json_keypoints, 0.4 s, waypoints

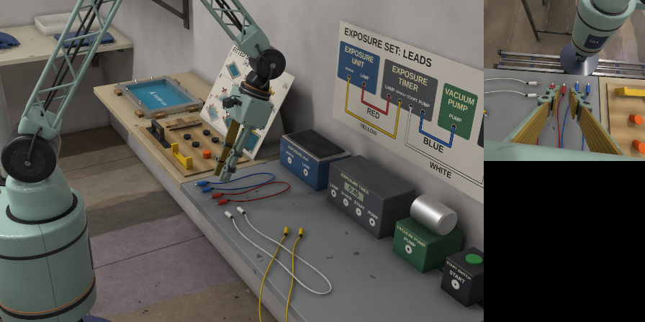R 511 -200 84, -39 3 -92, 7 100 0, 25. Base. Camera -151 -1519 886, 43 78 -46, 88 -48 0
{"arm": {"points": [558.0, -203.2, 194.6, 509.5, -222.4, 84.3, 512.7, -177.3, 84.3]}, "base": [0.0, 0.0, 0.000]}

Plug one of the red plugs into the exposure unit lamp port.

{"arm": {"points": [550.5, -201.9, 136.9, 503.3, -222.2, 26.1, 505.1, -176.9, 26.4]}, "base": [0.0, -0.1, 0.000]}
